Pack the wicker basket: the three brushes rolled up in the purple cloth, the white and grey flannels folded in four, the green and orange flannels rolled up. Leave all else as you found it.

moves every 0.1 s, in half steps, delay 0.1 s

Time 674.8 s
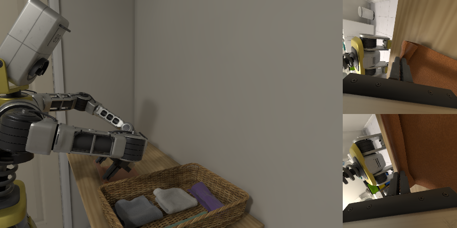C512 R434619474436568466560573532004e470563423 L415617512437569466561572533004e386548545

R517514507495500509500 L514512508495502509500e527512476
R515514506498500499500 L514514508500502500500e518504485
R513510505501498494500 L514510508503500495500
R513508505504498493500 L512508507504500493500
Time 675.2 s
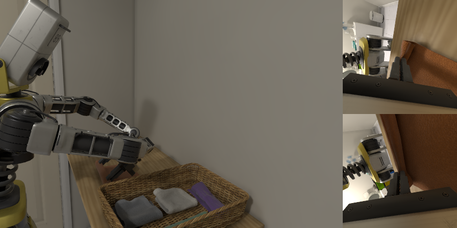C512 R437621475430561463554579528004e466565428 L418619513431562463555578529004e392552540

R513508505504500493500 L511508509504500493500
R513508505504500493500 L512508507504500493500
R513508505504500493500 L512508507504500493500
R511510504504500493500 L511510506504500493500
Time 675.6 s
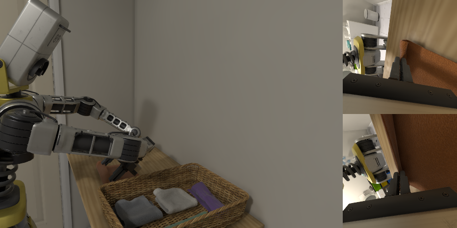C512 R440622477434566464558575531004e466565428 L420621514434567465559575531004e392552540

R511512504502500492500 L511512506504500493500
R510512503502500492500 L508512507506500494500
R509512505504500493500 L508512507506500494500
R509514505504500493500 L509512505504500493500
